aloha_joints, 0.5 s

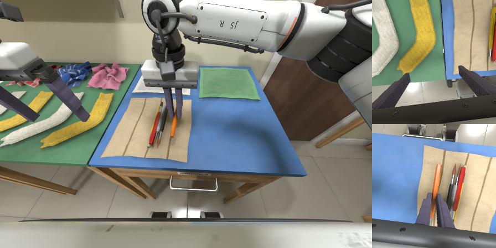R joints 101 6 -88 84 -79 95 -96, 431 34 869, -1 -1 -100, 9 100 -1, 13. L joints -19 120 33 114 120 -88 37, 370 340 928, 0 0 -100, 0 -100 0, 128. Torso joints 215. Base. Head 0 52. Camera 146 0 1177, 62 0 -78, 0 -100 0
[-0.333, 2.089, 0.571, 1.989, 2.090, -1.536, 0.642, 1.00, 1.767, 0.098, -1.531, 1.459, -1.379, 1.663, -1.680, 0.10, 0.215, 0.000, 0.000, 0.000, 0.001, 0.901]

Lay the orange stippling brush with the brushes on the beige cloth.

[-0.333, 2.089, 0.571, 1.989, 2.090, -1.535, 0.642, 1.00, 1.725, -0.087, -1.560, 1.259, -1.421, 1.621, -1.720, 0.08, 0.215, 0.000, 0.000, 0.000, 0.004, 0.901]
